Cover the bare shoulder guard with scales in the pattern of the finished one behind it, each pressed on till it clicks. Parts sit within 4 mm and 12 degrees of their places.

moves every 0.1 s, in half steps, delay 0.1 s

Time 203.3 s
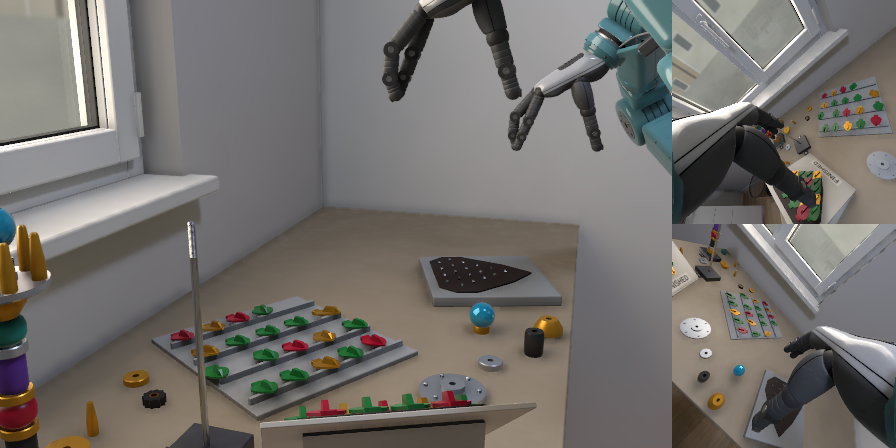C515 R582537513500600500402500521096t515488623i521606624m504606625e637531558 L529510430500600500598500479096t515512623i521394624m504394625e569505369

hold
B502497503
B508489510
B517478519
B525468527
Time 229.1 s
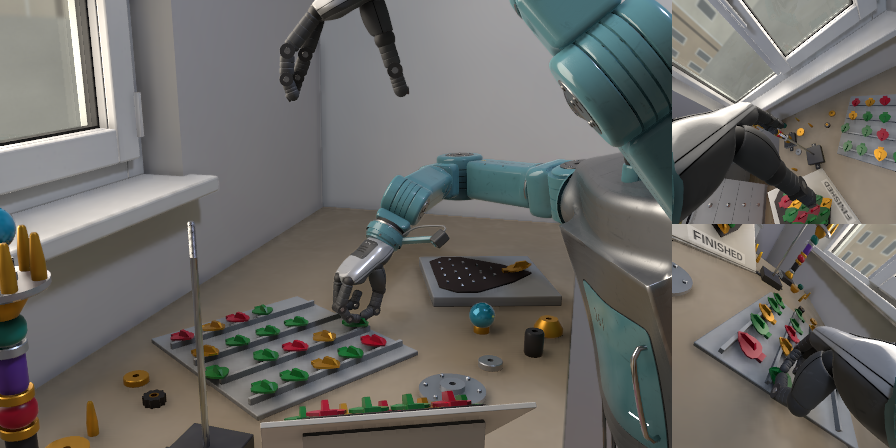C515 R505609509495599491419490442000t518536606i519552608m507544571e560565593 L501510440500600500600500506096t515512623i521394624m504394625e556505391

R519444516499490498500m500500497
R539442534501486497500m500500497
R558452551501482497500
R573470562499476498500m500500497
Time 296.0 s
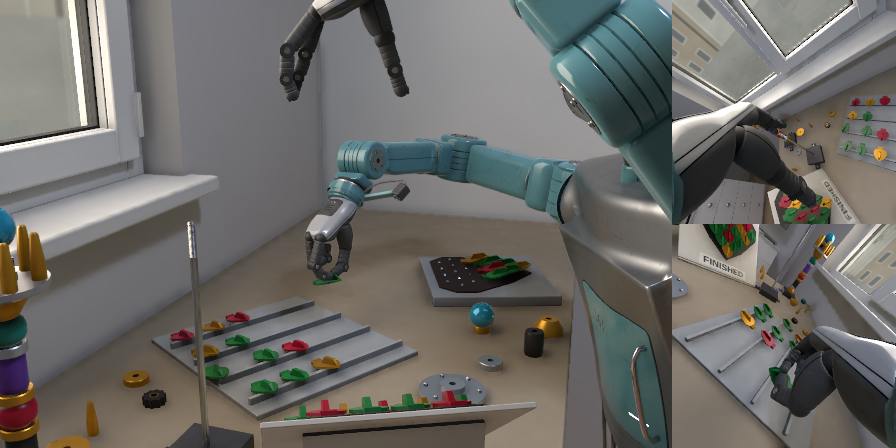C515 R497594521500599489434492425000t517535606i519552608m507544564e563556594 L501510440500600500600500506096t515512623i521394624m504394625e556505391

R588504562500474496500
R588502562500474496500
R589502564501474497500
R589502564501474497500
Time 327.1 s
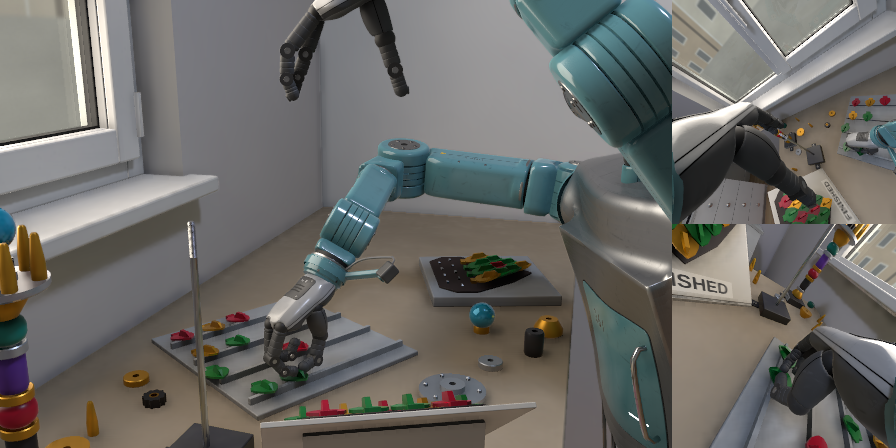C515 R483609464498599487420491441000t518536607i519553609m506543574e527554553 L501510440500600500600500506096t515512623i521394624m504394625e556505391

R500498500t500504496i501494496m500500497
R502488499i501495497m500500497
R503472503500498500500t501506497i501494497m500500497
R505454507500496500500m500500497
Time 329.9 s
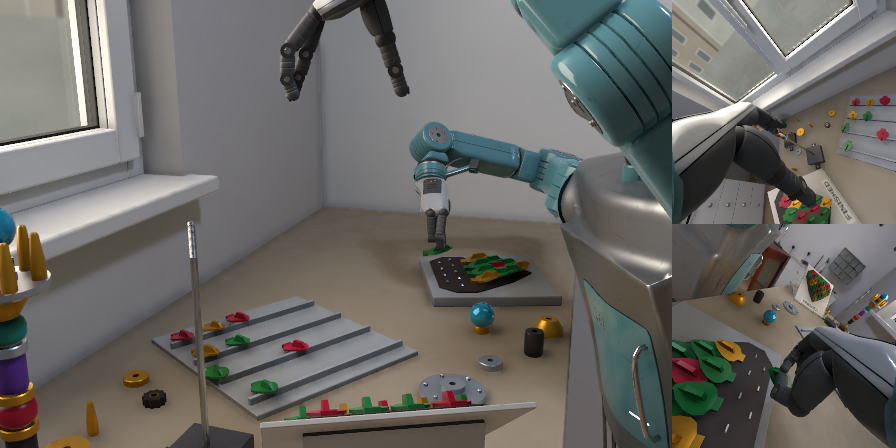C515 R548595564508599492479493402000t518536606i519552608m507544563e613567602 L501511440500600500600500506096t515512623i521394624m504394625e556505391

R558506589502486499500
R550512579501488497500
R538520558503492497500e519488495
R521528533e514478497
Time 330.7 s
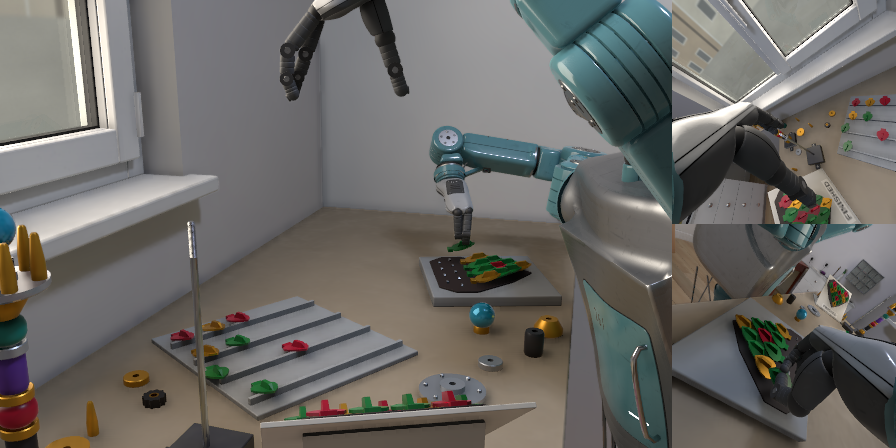C515 R563600586510599494491495401000t518536606i519552608m507544563e624564599 L501510440500600500600500506096t515512623i521394624m504394625e556505391

R500506496497498499500
R500512496497498497500
R499516498497498497500
R500516500
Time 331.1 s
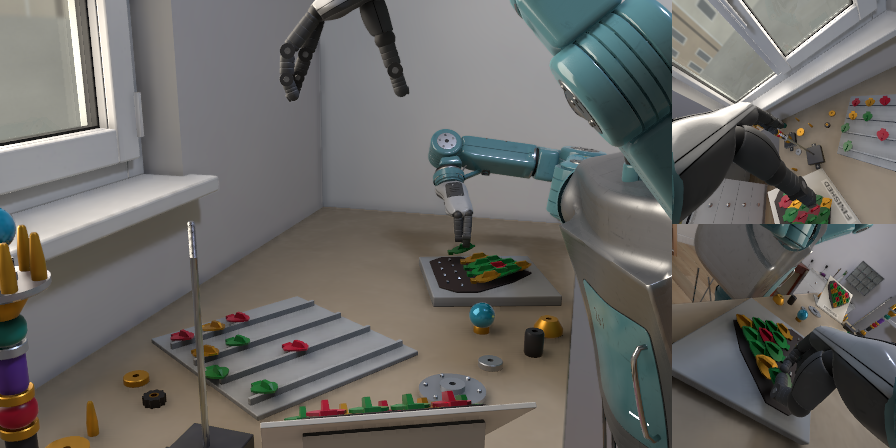C515 R563602586511599493492493401000t518536606i519552608m507544563e623564599 L501510440500600500600500506096t515512623i521394624m504394625e556505391

R500512500
R502510499
R502508499
R502508499
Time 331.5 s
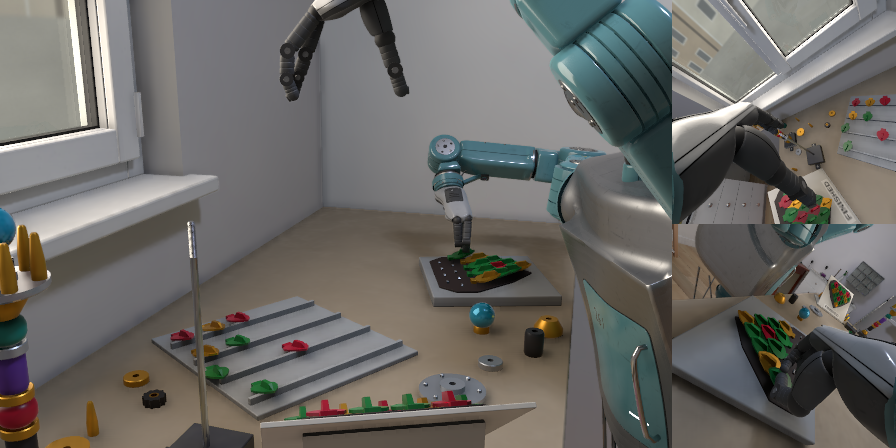C515 R563604586512599492492493401000t518536606i519552608m507544563e623564599 L501510440500600500600500506096t515512623i521394624m504394625e556505391

hold
hold
hold
R500502500t501503499i501497498
Rt500500499i500499500
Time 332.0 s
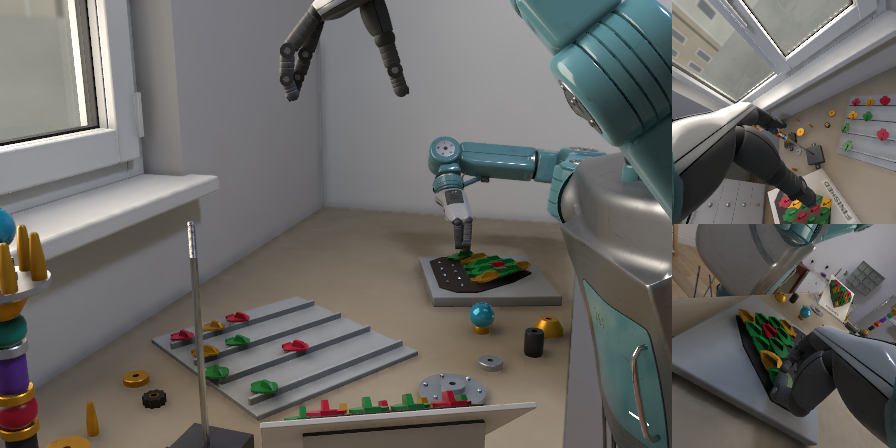C515 R563605586512599492492493401000t518536606i519552608m507544563e623564599 L501510440500600500600500506096t515512623i521394624m504394625e556505391

Rt500499500i500501500
Rt500498500i500502500
Rt500497500i500503500
R498498501t500497500i499503500
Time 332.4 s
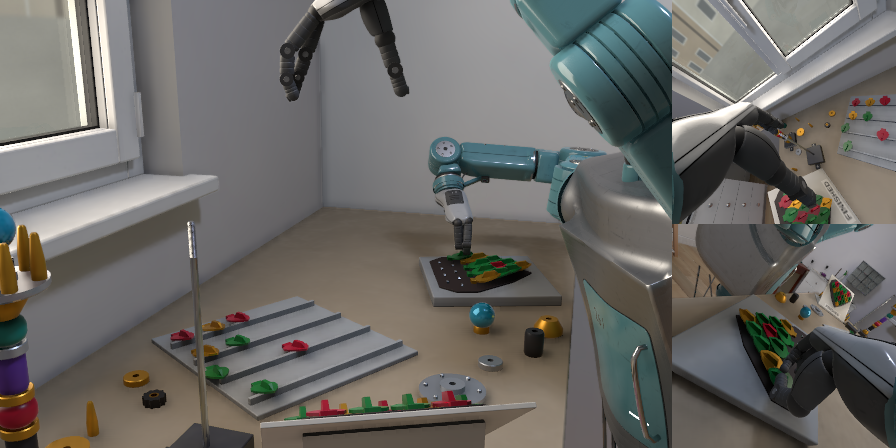C515 R563605586512599492492493401000t518535606i519553608m507544563e624564599 L501510440500600500600500506096t515512623i521394624m504394625e556505391

R489494500499500503500t500496500i499508500m500499504
R478494500498500505500t500498501i499507500m500499507
R467498491498502505500t500500501m500499507
R464502484497502508500m499500506
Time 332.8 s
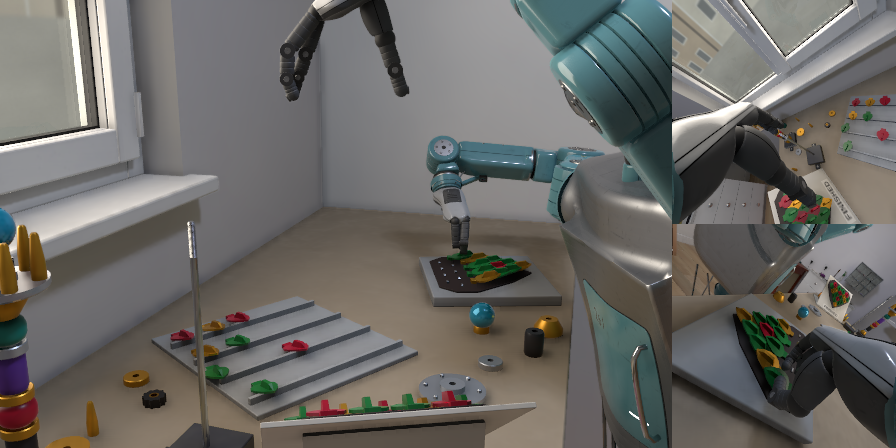C515 R561605586510599491492492401006t518530606i518560608m507543567e622564599 L501510440500600500600500506096t515512623i521394624m504394625e556505391

R475504484497500508500t500501500m499500504
R487506488498500507500m500500502
R495514493m500501502
R499520498
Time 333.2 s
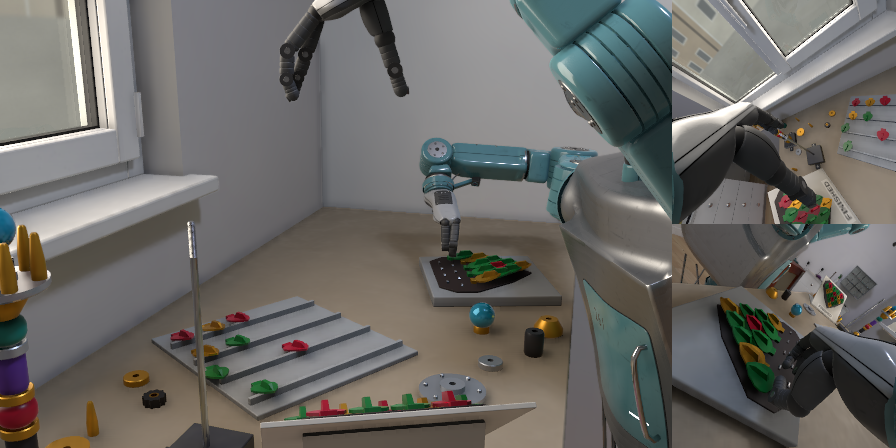C515 R555605583505599489492490401006t518531607i518562608m506543573e619564600 L501510440500600500600500506096t515512623i521394624m504394625e556505391

R502524499498500501500
R503524501
R500528500
R499530498
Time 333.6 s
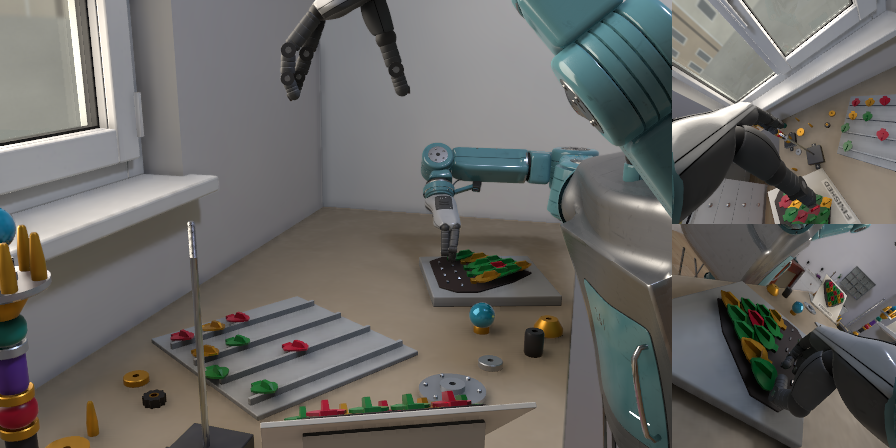C515 R555608583504599489491489401005t518533604i518562608m506544574e620564600 L501510440500600500600500506096t515512623i521394624m504394625e556505391

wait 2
Rt499496507
hold
Rt499495508
R500512496t499491510i500502500
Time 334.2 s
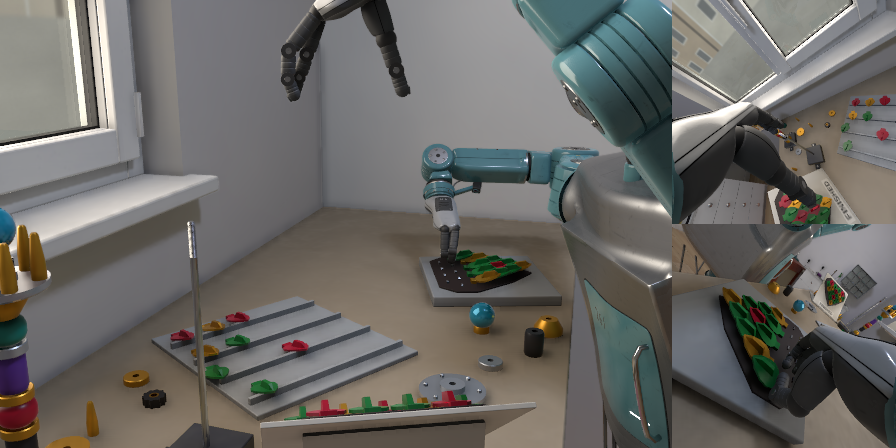C515 R555609583504599490491490401004t518534602i518562608m506544574e620564600 L502510440500600500600500506096t515512623i521394624m504394625e556505391

R500486496t498490510e500504500
R493458492497502499500t498490509e490506502
R477434485497506499500
R454434469500508500500t501502498
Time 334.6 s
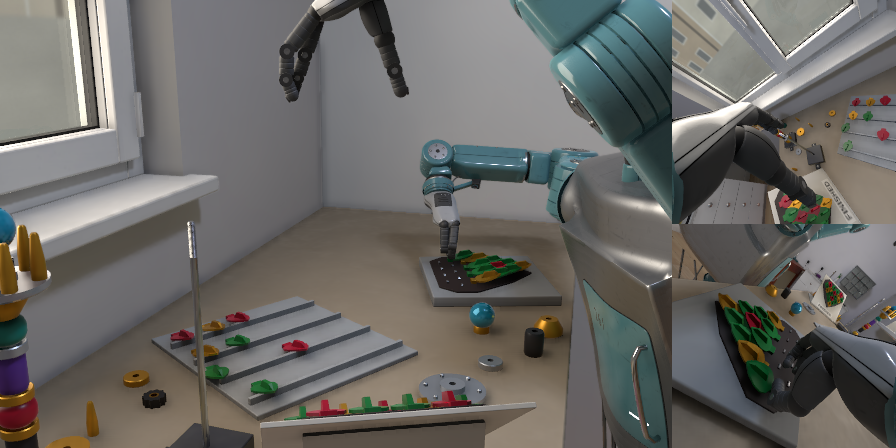C515 R554605582504599489491490401013t517526611i518564608m506544574e619565600 L501511440500600500600500506096t515512623i521394624m504394625e556505391

R428454453500512500500t501505495
R411478442500516500500t501505495
R403492439500518500500
R403498439500518500500
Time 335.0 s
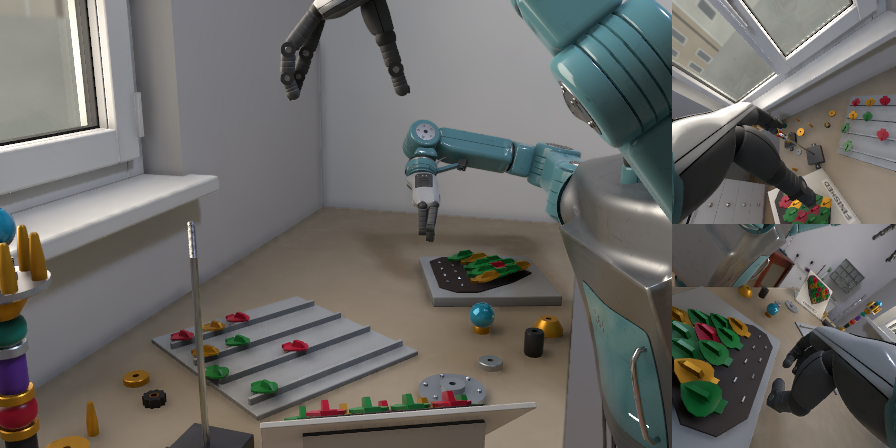C515 R544595575504599489484490402011t517528608i518564608m506544574e609563603 L501510440500600500600500506096t515512623i521394624m504394625e556505391

R403502439498520501500
R402502439499522503500
R402502439501522502500
R403500437501522502500
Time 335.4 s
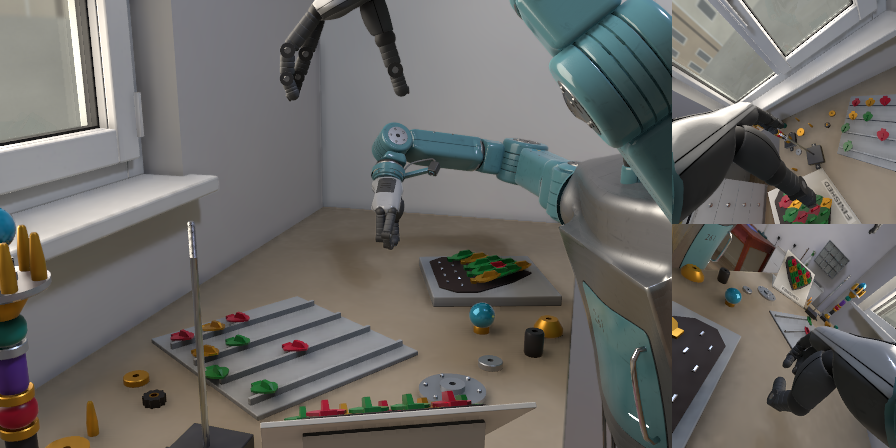C515 R521594561503599489469490405010t518529607i518564608m506544574e592560603 L501510440500600500600500506096t515512623i521394624m504394625e556505391

R403500437501524502500e419486484
R403502439501524502500
R402500441501524504500
R402504439501524502500
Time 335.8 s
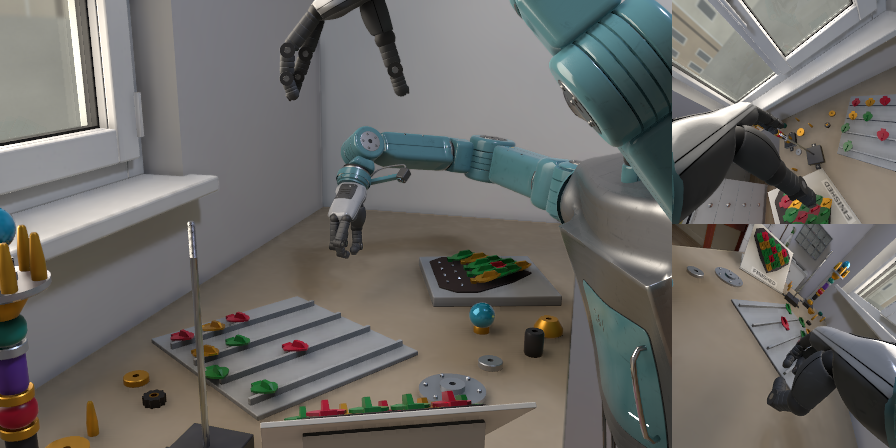C515 R501594547501599489454491411010t518530607i518564608m506544574e575558599 L501510440500600500600500506096t515512623i521394624m504394625e557505391

R402502439501524502500
R403502439503524501500e419484452
R402500439503522501500e421482445
R402500439501522504500e422482438
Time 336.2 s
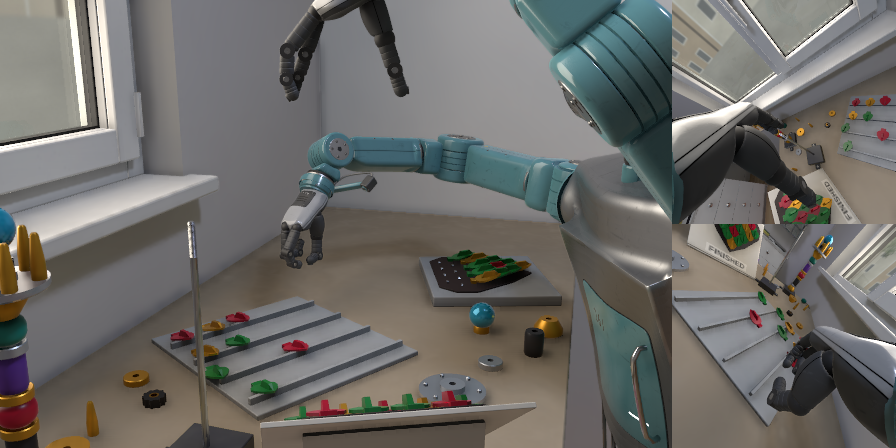C515 R480594534499599490440491420010t517530607i518564608m506544574e557556591 L501510440500600500600500506096t515512623i521394624m504394625e556505391

R402502439501520504500
R402504441501520502500
R402512441501520502500
R411526446503518501500
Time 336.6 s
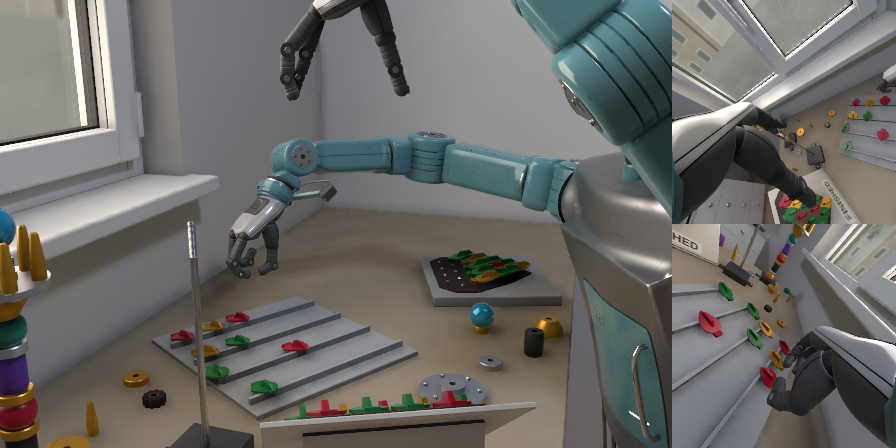C515 R460594521497599490430491429010t517530607i518564608m506544574e541553576 L501510440500600500600500506096t515512623i521394624m504394625e557505391

R428540457503514503500
R451548474501510502500
R474546489501506502500
R490534497501504502500
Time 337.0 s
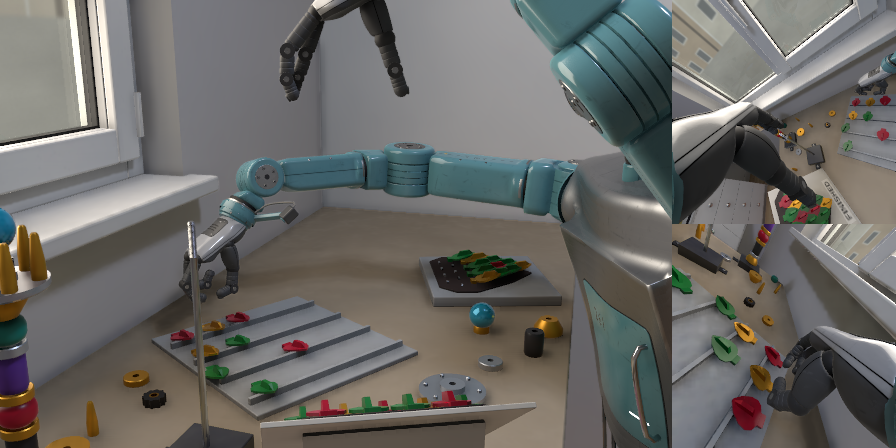C515 R445602512496600491423492437010t518530607i518564608m506544574e530557560 L501510440500600500600500506096t515512623i521394624m504394625e556505391

hold
hold
hold
R508508493497504499500t500503500i500495500e504492509
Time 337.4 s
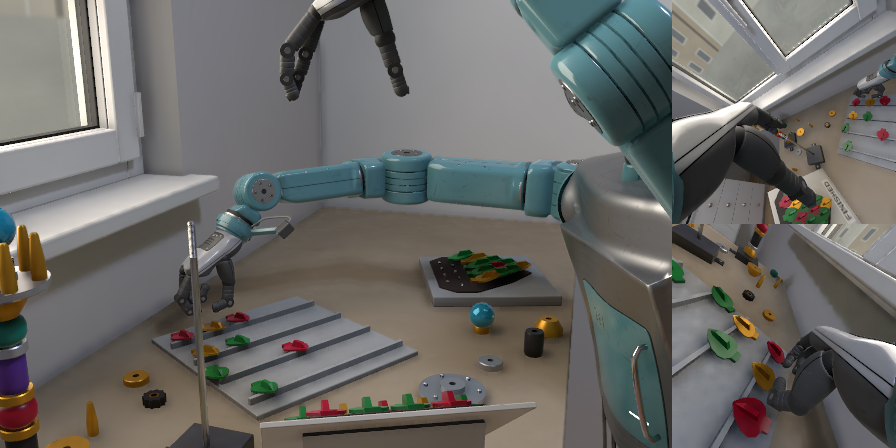C515 R444606511496600491422491438010t518530607i518564608m506544574e530559559 L501510440500600500600500506096t515512623i521394624m504394625e556505391

R517516483495508498500e506492515
R518518480495508498500t500503500i500495500e508498514
R514514486497508499500t500503500i501494500
R508510493
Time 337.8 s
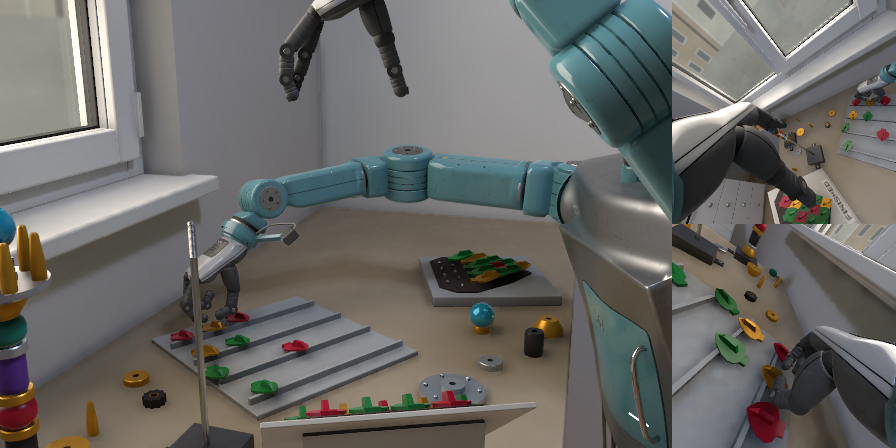C515 R447608509496599489419491442005t518532607i518560608m506544574e531558561 L501510440500600500600500506096t515512623i521394624m504394625e556505391

R503506497t500503500i501494500
R501502497t500503499i500495499
Ri500496499
Rt500498499i500499499
